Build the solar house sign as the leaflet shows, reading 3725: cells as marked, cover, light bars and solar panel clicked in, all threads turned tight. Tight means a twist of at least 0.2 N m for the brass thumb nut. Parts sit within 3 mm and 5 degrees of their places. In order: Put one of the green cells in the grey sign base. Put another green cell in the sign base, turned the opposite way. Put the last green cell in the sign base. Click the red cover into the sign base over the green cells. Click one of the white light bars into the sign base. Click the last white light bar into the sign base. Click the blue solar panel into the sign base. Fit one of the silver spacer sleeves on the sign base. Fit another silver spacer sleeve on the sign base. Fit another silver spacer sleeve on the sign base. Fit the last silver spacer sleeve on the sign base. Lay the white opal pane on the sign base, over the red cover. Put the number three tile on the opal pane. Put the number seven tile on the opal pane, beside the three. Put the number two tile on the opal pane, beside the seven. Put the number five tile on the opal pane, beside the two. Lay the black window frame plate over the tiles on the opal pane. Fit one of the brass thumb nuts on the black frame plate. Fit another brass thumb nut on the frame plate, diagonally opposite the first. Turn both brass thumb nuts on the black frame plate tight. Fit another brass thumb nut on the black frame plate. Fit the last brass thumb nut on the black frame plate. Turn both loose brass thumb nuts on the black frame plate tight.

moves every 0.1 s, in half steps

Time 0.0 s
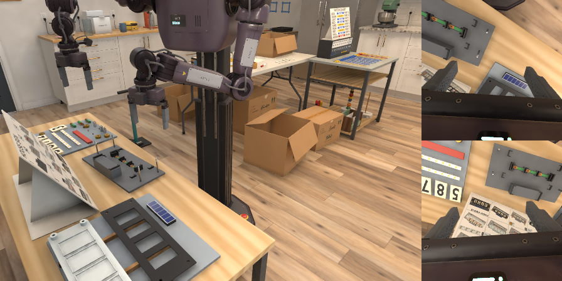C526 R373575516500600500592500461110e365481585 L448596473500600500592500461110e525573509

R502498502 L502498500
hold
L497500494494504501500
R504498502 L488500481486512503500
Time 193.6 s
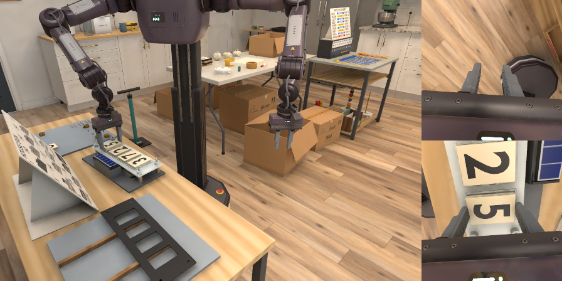C526 R393639518501600494433497426074e346521557 L566626486500600500400500498034e578505540

R498506502510500503500
R498504500508500503500
hold
R498502500
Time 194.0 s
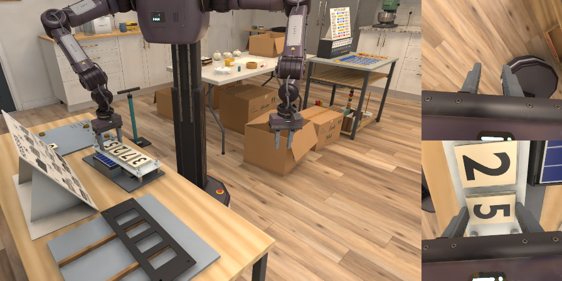C526 R394639518500600500433500425074e348522554 L566626486500600500400500498034e578505540

R498502502
hold
R498502502500500500510
R498502502500500500506
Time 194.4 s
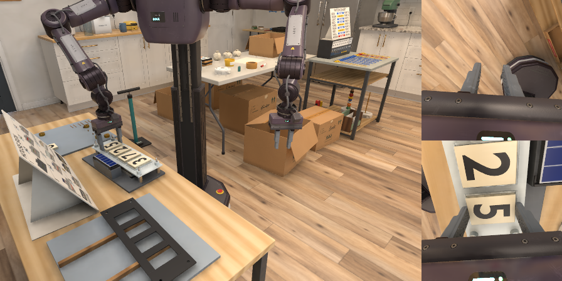C526 R394639518500600500433501425074e348522554 L566626486500600500400500498034e578505539

hold
hold
hold
hold
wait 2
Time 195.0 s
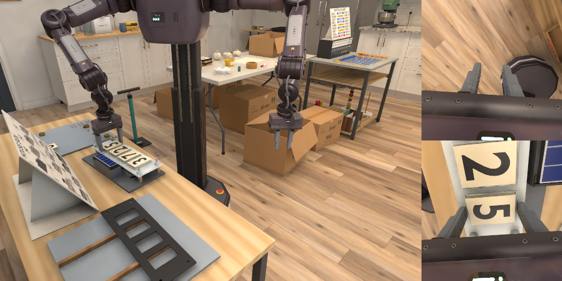C526 R394640518500600500433500426082e349522554 L566626486500600500400500498034e578505540

R496480504500502500496 L479498490500502500500
R489460507500506500490 L456498474500506500500
R464446519500518500490 L430498454500508500500
R435444532500530500483 L407498438500510500500
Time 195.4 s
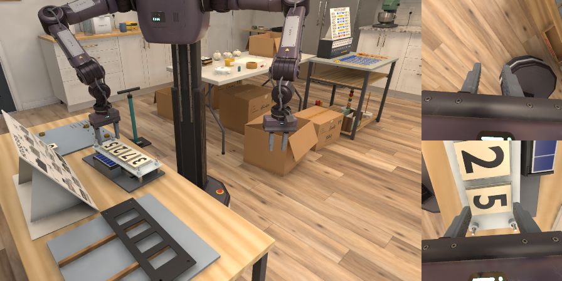C526 R390632520500600500428500430068e344518558 L557626480499600500400499501034e575506533

R410452544500538500500 L392496430500512498500
R395464553500542500488 L390496430500514498500
R389474555500542500500 L401496437500512500500
R389482557500542500492 L416498447498510500500
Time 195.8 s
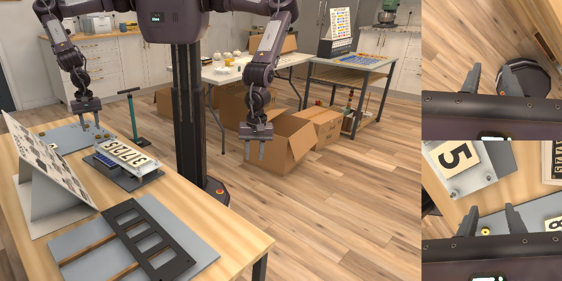C526 R368624530500600500411500455043e332511579 L534626465500600500401500511034e560509517

R389488557500542500500 L441498463
R389492559500542500500 L462498475500504500500e456502472
R391498557500542500500 L483498488
R393502553500540500500
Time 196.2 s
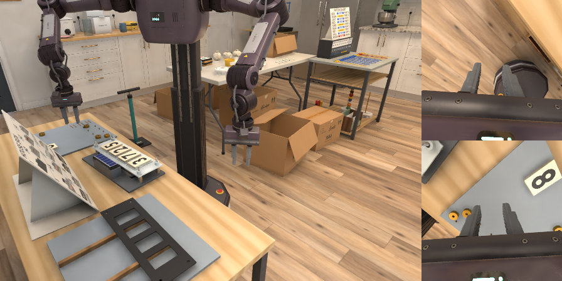C526 R344622542500600500401500486035e328506599 L524626458500600500401500514034e551510511

R408506546500536500500
R426510538500528500500
R450514526500518502500
R469514515500510502500 L502500500
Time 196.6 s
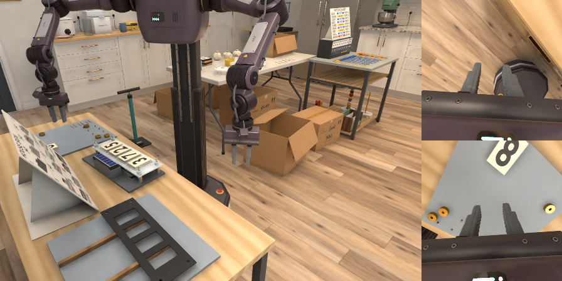C526 R327625551500600500400500508035e328505607 L524626459500600500401500514034e551510511

R487508507
R498502504500502500500
R502498502
hold
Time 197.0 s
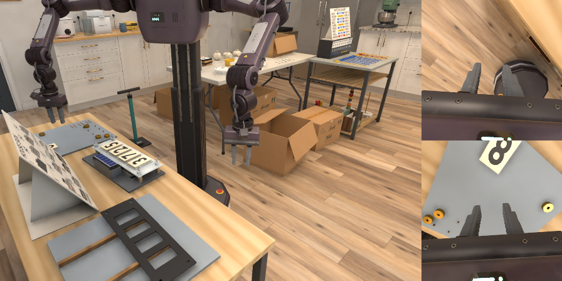C526 R325626551500600500401500510035e328505607 L524626458500600500401500514034e551510511

hold
hold
R502498500
R504498500 L504498502
hold
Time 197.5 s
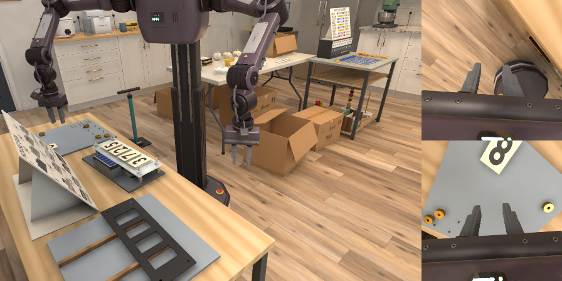C526 R325626551500600500401500510035e328505606 L524626458500600500401500514034e551510511

hold
hold
B501502497
B503507489
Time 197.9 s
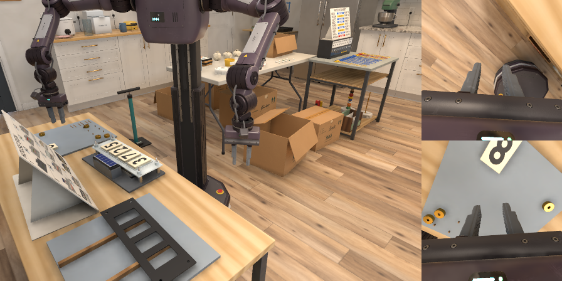C526 R325626552500600500401500511035e328505607 L524626458500600500401500515034e551510511

B505515477
B508522465
B512529454
B515535445
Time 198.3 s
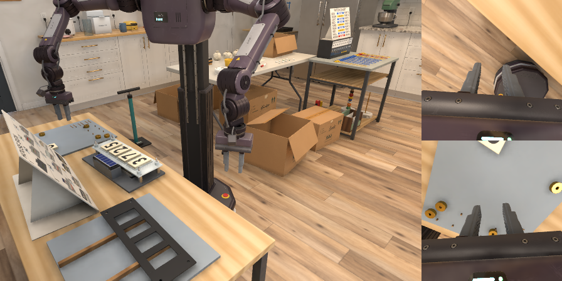C526 R329626562500600500403500523035e337505614 L516626445500600500404500526034e549510496

B517540437
B518543431
B520545427
B521547424
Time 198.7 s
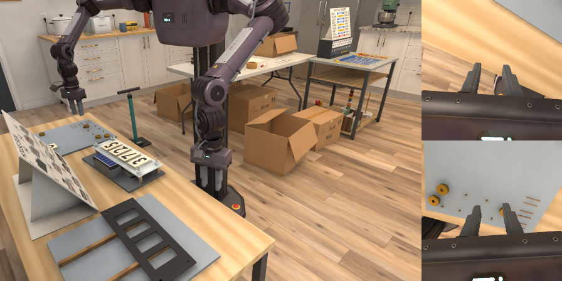C526 R339626577500600500410500543035e357505627 L496626423500600500411500547034e541510468

B521547424
B520546425
B519543430
B517540436
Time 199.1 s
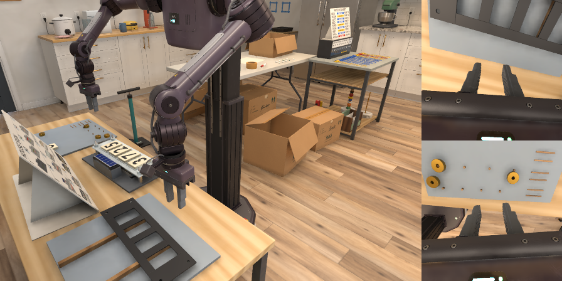C526 R353626591500600500421500562035e382505636 L472626406500600500424500565034e524510439

B515536443
B512530451
B509523462
B507517473
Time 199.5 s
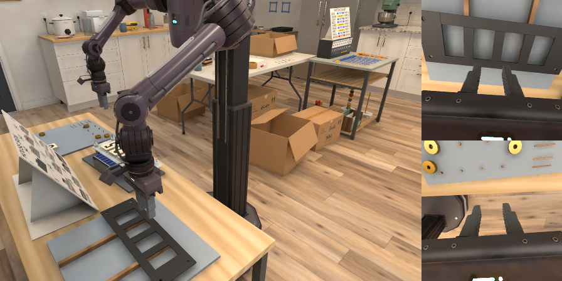C526 R363626598500600500431500572035e399505639 L455626398500600500434500575034e511510422

B504510485
hold
hold
hold
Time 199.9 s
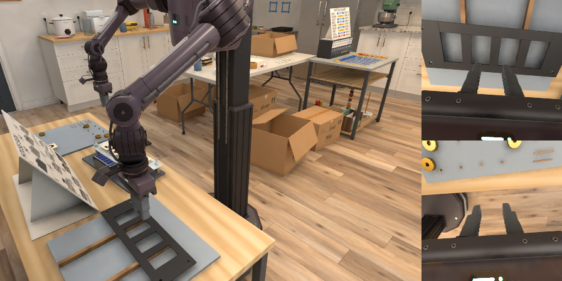C526 R364626599500600500432500573035e402505639 L453626398500600500435500576034e508510419

hold
hold
hold
L500520500
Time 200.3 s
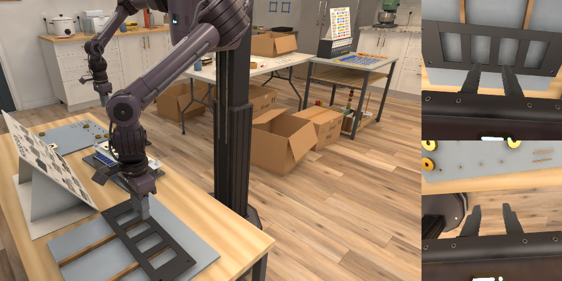C526 R364626599500600500432500573035e402505639 L453626398500600500435500576034e508510420

L496538504
L496542504
L496534502
L500520502
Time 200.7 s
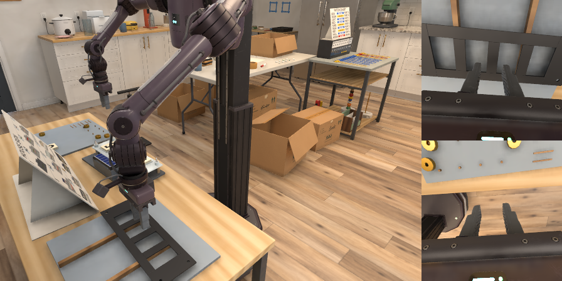C526 R364626599500600500432500573035e402505639 L451635398500600500435500576034e503515421

hold
hold
hold
L502522500
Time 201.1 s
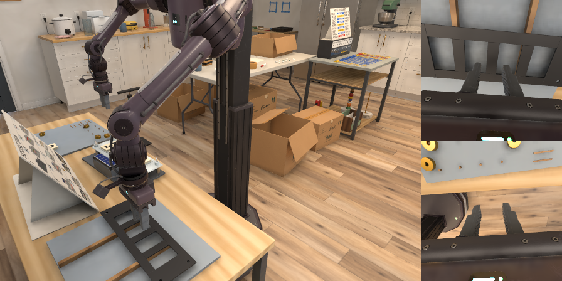C526 R364626599500600500432500573035e402505639 L451636398500600500435500576034e503516422

L502546500500500502500
L502552502
L502544502
L502526502
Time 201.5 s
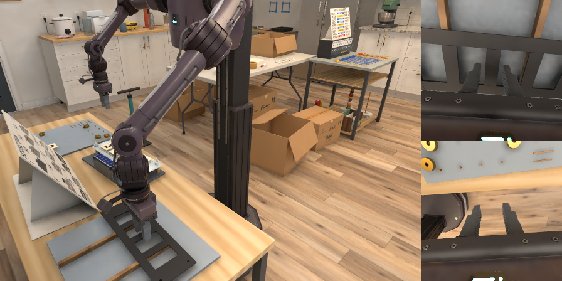C526 R364626599500600500432500573035e402505639 L451646398500600500435500576034e499523425

hold
hold
L502498500500500500466
L502498500
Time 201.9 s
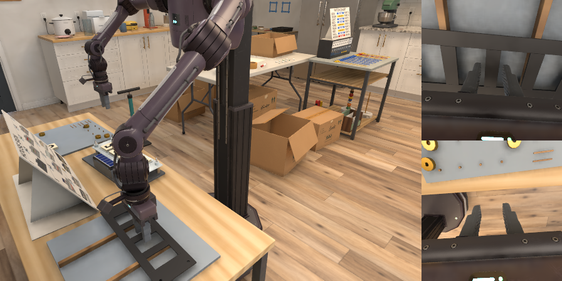C526 R364626599500600500432500573035e402505639 L451647398500600500435500576034e498524425

hold
hold
hold
hold
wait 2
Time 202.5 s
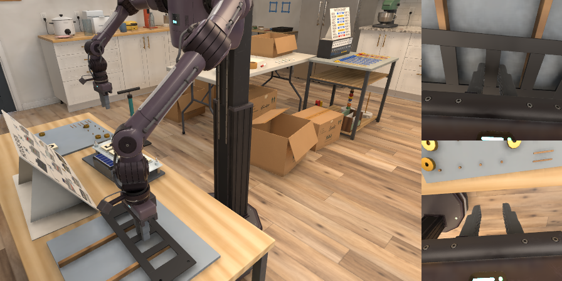C526 R364626599500600500432500573035e402505639 L451647398500600500435500576021e498524425

L502478502
L497458510
L485444537500498500500
L472442568500496500500
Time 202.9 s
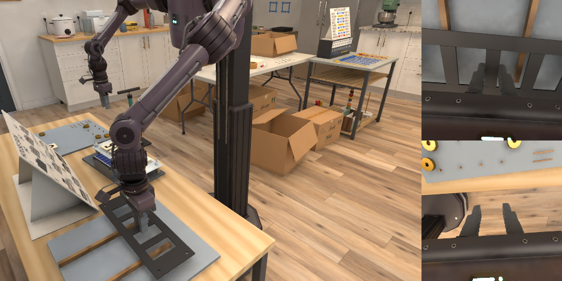C526 R364626599500600500432500573035e402505639 L450639402500600500434500576021e502519423

L458448591500496500500
L451460606500496500500e472486504
L446470614500496500500
L448478614502496500500
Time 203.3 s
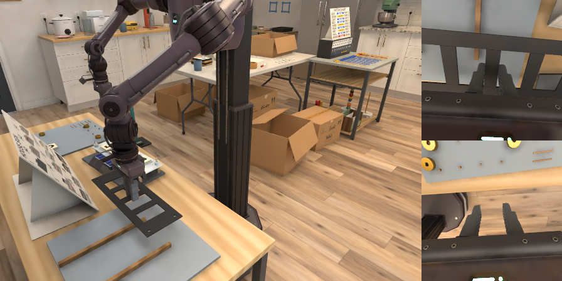C526 R364626599500600500432500573035e402505638 L439630424499600499432500573021e498515423

L448484614502496500500
L448486616500496500500
L448490616500496500500
L448492616502496500500e426516542
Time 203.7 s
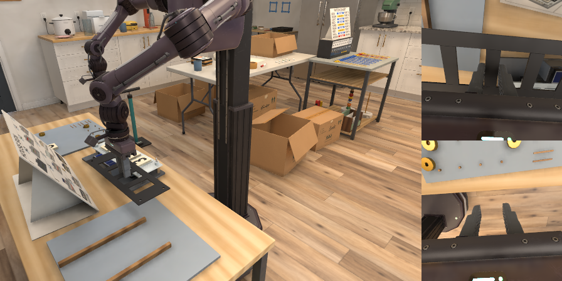C526 R364626599500600500432500573035e402505638 L427627449500600499429500571021e486518428

L448494616502496500500e421516551
L448496612
L448500612500496500500
L450504608
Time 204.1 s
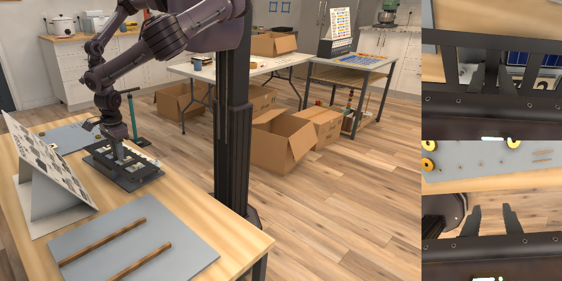C526 R364626599500600500432500573035e402505639 L415627475500600500427500569021e471522441

L457504597500496502500
L467508577
L477510552
L487512531
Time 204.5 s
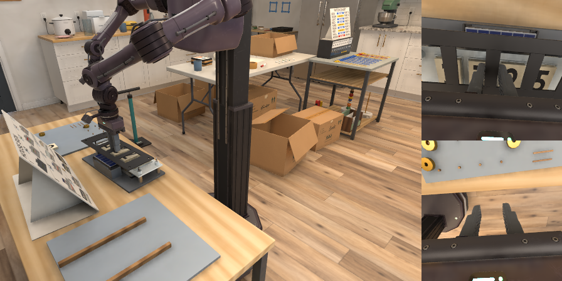C526 R364626599500600500432500573035e402505639 L407629492500600500426500567021e461526454

L495506514
L500500504
hold
hold
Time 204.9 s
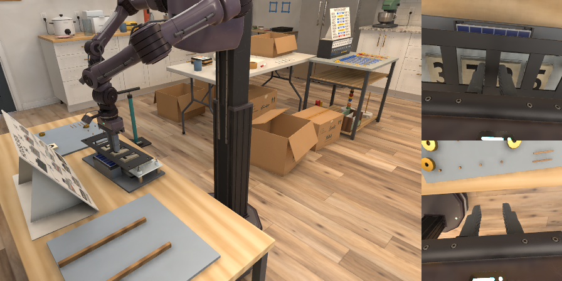C526 R364626599500600500432500573035e402505639 L406630494500600500426500567021e460527456

L515502511
L526506524
L531508531
L530510527
